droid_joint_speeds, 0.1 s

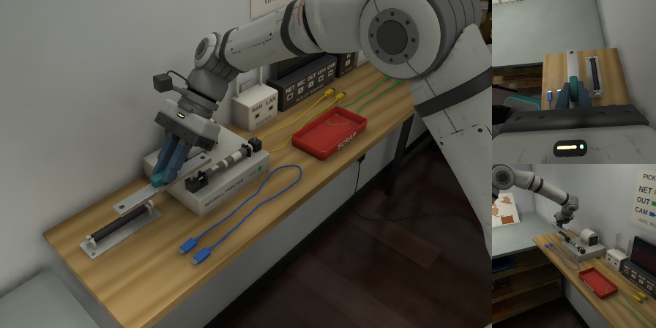R joints -14 39 82 45 70 67, 615 293 1025, -20 63 -75, 96 29 -1, 15. Torso joints 491. Camera 26 439 1529, 68 -36 -64, -48 -88 -1

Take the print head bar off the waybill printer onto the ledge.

[-0.27, 0.13, 0.14, 0.17, -0.35, -0.05, 1.00, 0.000]
